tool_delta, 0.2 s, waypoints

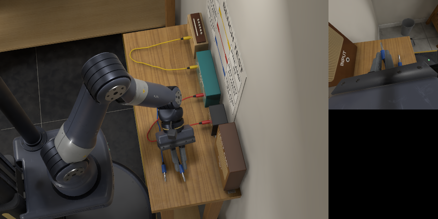R 19 1468 464, 17 64 -75, -95 -10 -30, 12. Camera 1538, -2 91 41, 100 2 0

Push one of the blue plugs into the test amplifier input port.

R500496499512502485488
